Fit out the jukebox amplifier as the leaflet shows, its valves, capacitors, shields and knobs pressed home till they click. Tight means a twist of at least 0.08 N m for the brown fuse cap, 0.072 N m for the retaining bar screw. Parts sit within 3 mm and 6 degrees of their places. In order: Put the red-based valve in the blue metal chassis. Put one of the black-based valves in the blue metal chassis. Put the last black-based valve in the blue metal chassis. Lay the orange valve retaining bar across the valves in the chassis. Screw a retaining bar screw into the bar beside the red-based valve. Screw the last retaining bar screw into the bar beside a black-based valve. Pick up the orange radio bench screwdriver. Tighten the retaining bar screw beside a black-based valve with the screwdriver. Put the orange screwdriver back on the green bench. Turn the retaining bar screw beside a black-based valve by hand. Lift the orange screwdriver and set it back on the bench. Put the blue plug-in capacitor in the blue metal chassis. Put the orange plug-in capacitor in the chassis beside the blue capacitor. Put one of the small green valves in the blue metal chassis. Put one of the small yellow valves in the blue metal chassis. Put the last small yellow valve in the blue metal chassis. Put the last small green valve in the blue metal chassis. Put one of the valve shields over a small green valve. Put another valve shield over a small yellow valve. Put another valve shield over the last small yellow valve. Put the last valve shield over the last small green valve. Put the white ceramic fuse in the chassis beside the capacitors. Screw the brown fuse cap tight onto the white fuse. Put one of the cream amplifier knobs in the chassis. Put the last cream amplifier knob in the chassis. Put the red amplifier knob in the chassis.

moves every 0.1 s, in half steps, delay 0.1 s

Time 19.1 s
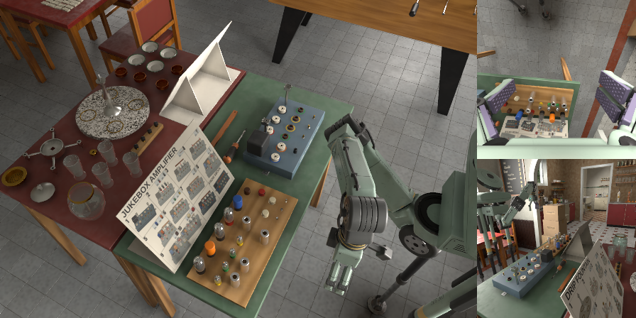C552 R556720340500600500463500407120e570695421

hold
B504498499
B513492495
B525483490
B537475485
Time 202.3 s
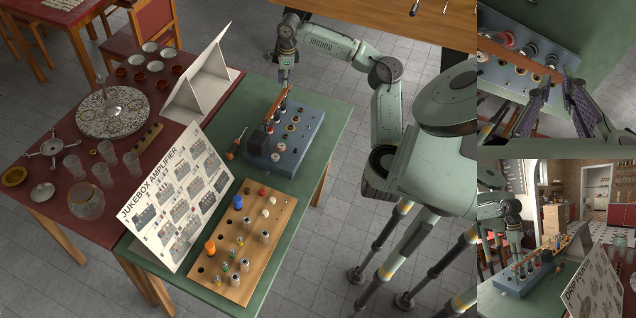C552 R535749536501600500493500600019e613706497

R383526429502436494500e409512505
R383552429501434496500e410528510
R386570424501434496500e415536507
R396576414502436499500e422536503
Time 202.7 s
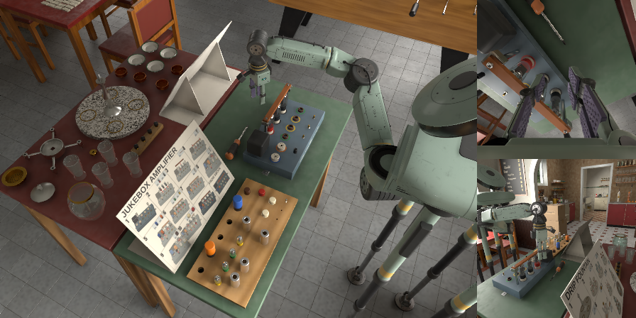C552 R509759520505600502446501584047e593711498

R404578406502436499500e428536498
R424568401502440499500e441532496
R444556403502446499500e454522493
R469538427502462501500
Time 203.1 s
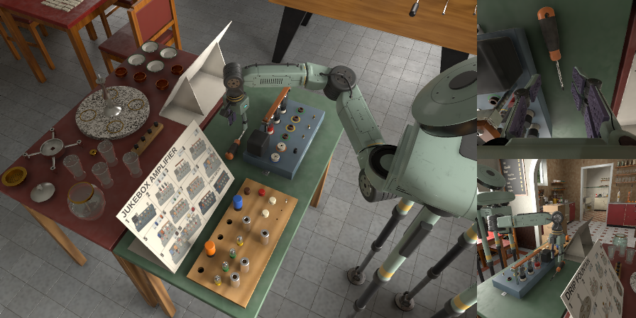C552 R492774499505600507414501552050e579717497

R485522456502478501500
R493510479499490502500
R497504495499496502500
hold
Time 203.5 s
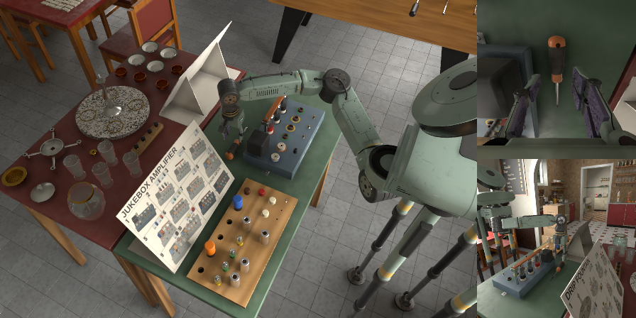C552 R490777493504600508409500542050e578719497

hold
R501524498
R501550498500498500500
R500566500
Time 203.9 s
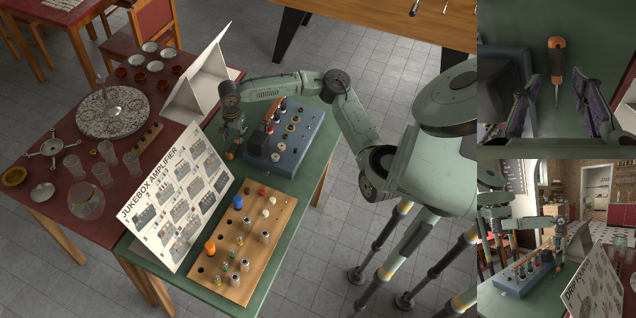C552 R490782493504600508409500541050e578722498

R500566500e498530508
R501552498e499518504
R500532500500500500469
R500516500
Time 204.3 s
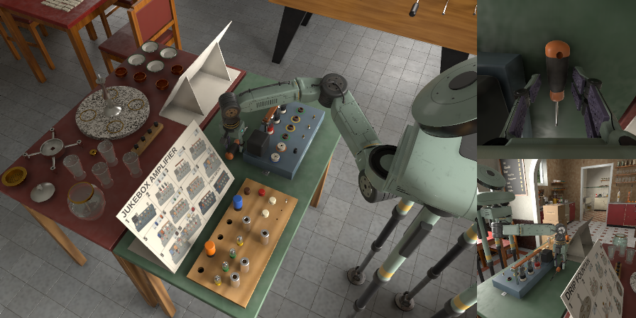C552 R490793493504600508409500541049e577726499

R500506500
hold
hold
hold
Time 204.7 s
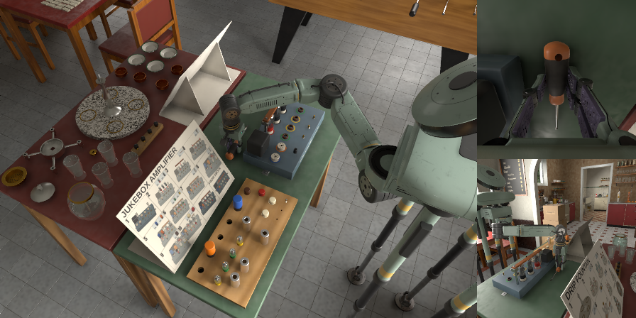C552 R490794493504600508409500541032e577727499

R500482500
R500458500
R500426500e500464492
R499402502e499454487
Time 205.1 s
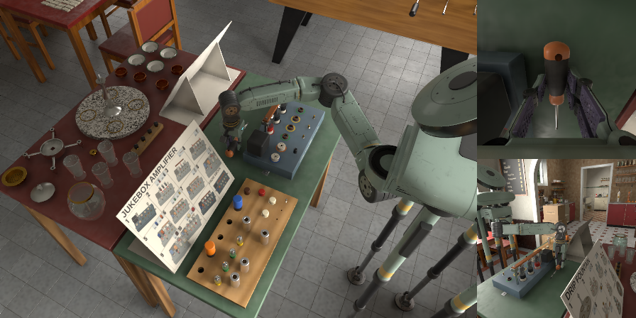C552 R490785493504600508409500541032e578723498

R500392500e501450484
R503392503498502501500e502452484
R516392515488508505500e523462494
R537390531474514511500e548474505
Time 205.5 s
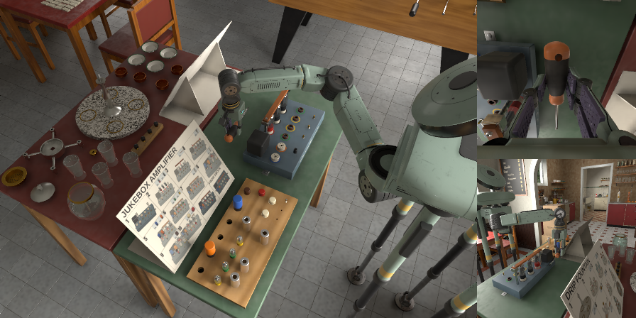C552 R491761494502600504410500543032e580713495

R564392552459524521500
R586390570448532531500
R597390582443536538500
R601394585444538542500e619536519
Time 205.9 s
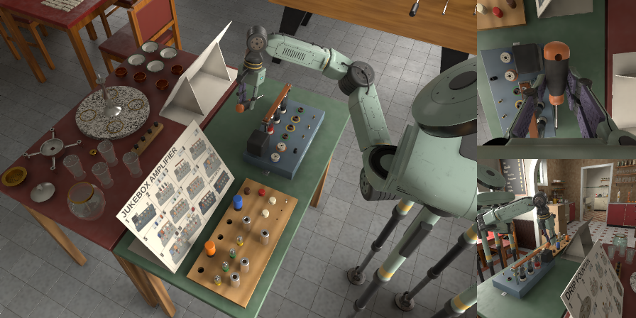C552 R508737508477593472421499562032e602715501

R602406587445538549500e621546512
R601426589450538552500e619566507
R603456592453538555500e615594504
R600482589458536559500e612612492
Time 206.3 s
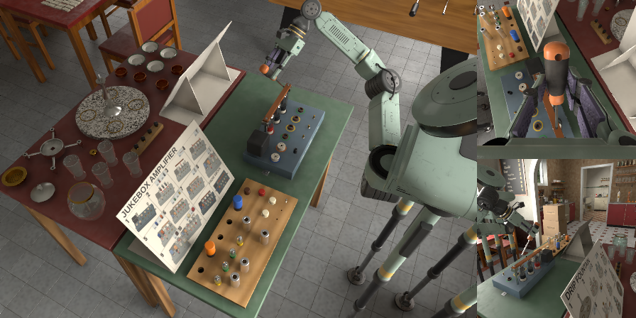C552 R530721527435561455442500582032e628729502

R591496582464536560500e601622483
R582498571470534556500e580618475
R558502552480524542500
R534506533488516526500
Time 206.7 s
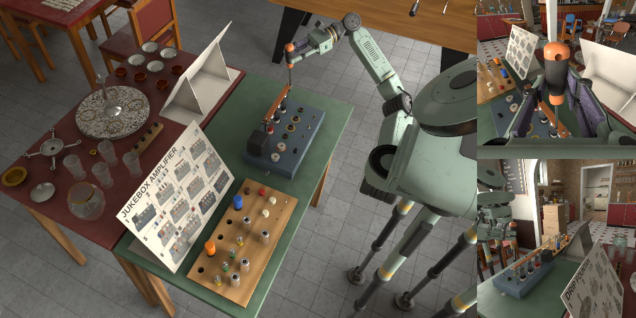C552 R548720542409520464464500593032e645753497

R515506515494508513500
hold
hold
hold
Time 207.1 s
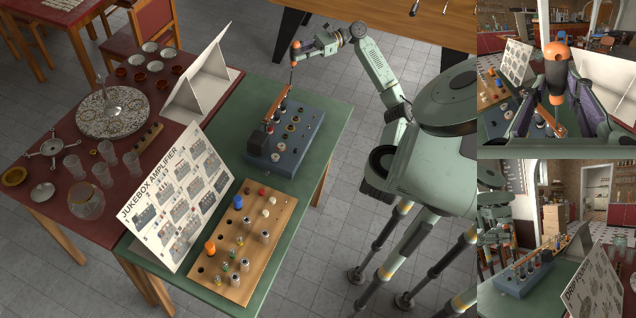C552 R550721544407514467467500594032e646757496

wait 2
R498500501
R495500505
R492500506
R491500508501500498500
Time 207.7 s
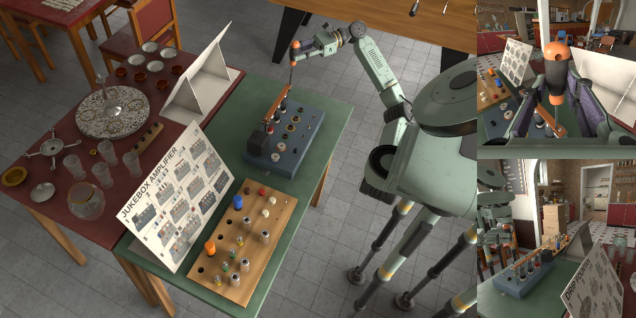C552 R549721545407514467467500594032e645757497

R491500508
R494500507
hold
R500504500
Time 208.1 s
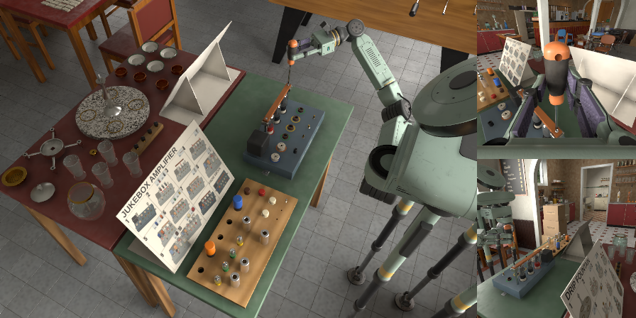C552 R548721546407515467467500594032e644756497

R500508500
R500510500
R500512500
R500510500
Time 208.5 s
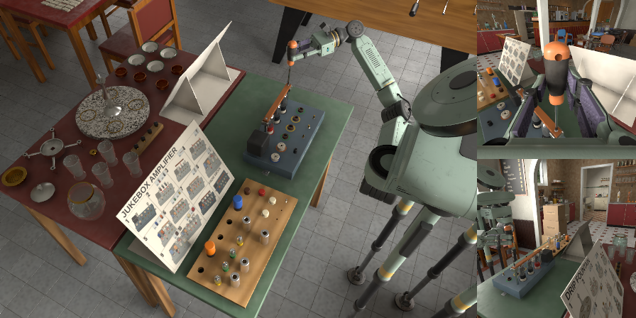C552 R548723546407515467467500594032e644757497

R500500500
R499498502
hold
hold
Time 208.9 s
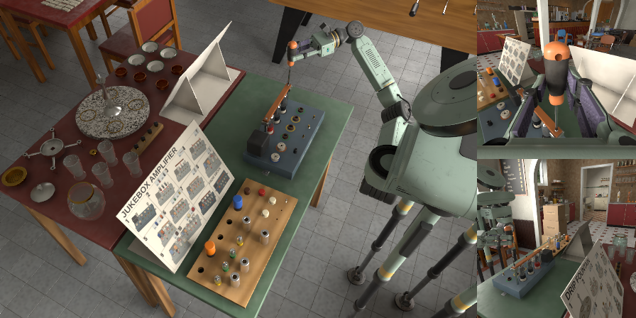C552 R548723546407515467467501594032e644757497

hold
R500500500
hold
R500504500
R500510500500502500500
R500510500501514498500
R500510500499528498500
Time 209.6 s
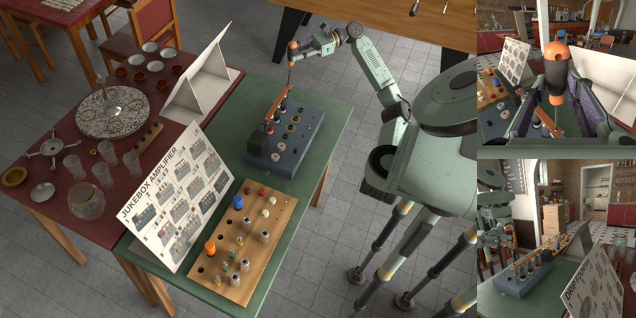C552 R548723546406514469469500595032e646758496

R501510498499534498500
R501510498501534498500
R499510498499534498500e554502465
R498508499499532498500e551492467
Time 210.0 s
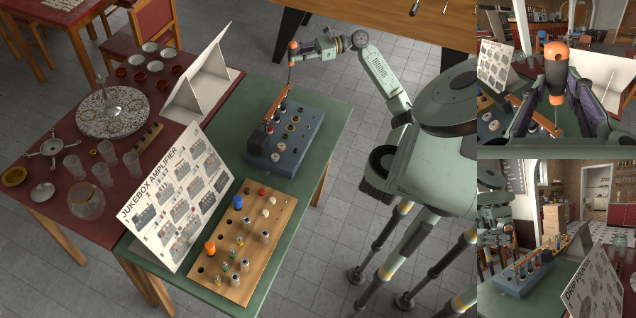C552 R548723545401514493492500600032e657762489

R500508500499522498500
hold
hold
R498498501499498496500
